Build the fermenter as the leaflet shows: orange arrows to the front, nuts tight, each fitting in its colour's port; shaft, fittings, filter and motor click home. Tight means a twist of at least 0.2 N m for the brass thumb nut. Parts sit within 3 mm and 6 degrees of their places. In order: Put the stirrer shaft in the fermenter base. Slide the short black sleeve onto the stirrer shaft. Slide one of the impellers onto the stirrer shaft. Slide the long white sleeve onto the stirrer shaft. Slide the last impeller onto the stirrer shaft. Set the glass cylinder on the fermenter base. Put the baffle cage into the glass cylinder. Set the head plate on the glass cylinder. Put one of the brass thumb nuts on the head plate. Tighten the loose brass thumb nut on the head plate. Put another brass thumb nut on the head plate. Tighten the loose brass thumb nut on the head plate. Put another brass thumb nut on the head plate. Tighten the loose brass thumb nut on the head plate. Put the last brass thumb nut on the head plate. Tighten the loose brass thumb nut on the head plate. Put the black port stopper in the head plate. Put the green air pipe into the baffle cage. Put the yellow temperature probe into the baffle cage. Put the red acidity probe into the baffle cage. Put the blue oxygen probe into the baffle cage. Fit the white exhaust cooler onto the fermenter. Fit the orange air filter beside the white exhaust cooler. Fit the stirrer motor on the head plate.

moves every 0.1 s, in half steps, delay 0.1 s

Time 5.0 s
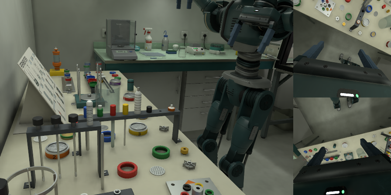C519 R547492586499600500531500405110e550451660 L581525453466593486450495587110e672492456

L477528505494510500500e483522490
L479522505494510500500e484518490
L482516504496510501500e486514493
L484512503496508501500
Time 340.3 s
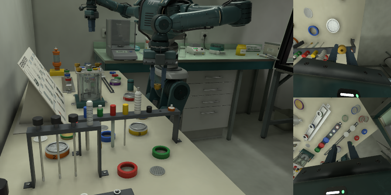C519 R411533678500600500524500597034e464499727 L511563470500600499600500501025e583496487

L429486581502540501500e449514465
L429486581502540501500
L429486581500540500500
L431486582500540500500
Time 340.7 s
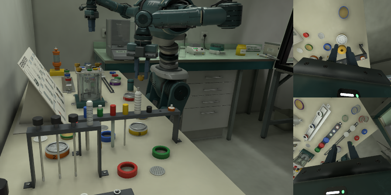C519 R411533678500600500524500597034e464499727 L496560487500600500596500471025e570499479

L429486581502540501500
L429488581502542501500
L429486581500542500500
L431486582500540500500
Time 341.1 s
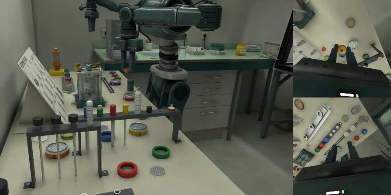C519 R411533678500600500524500597034e464499727 L481557505500600500582500443025e548502472

L429486581502540501500
L429486581502540501500e377498504
L429486581500540500500e375490515
L429486581500540500500e379490524
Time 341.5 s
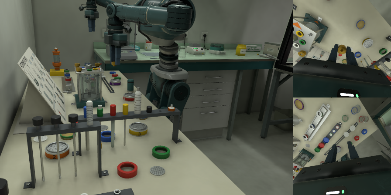C519 R411533678500600500524500597034e464499727 L466554522501600500562500422025e522502473

L434488577502538501500
L440488571502536501500
L452490558500530500500
L463496543499522502500
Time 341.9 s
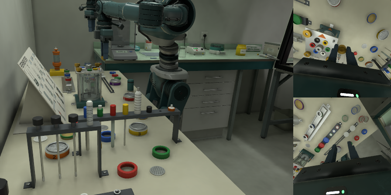C519 R411533678500600500524500597034e464499727 L453552537501600500540500408025e501501480

L479508525501512503500
L491516511
L499514502
L500506500500500500500
